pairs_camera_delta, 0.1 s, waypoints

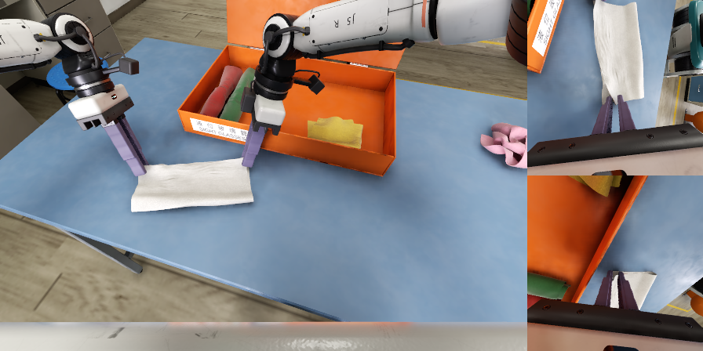R -36 -40 559, -28 68 68, 9 72 -69, 13. L -273 -18 545, 23 83 51, 9 51 -86, 13. Base. Head 0 55. Camera 460, 0 -57 -82

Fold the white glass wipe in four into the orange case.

R: position x=+0 y=-1 z=+0 rotation rx=-0.7 ry=+0.1 rz=-0.1 | L: position x=+0 y=+0 z=-1 rotation rx=+0.5 ry=+0.0 rz=+0.1 | base forward=+0 left=+0 turn_left=+0.0
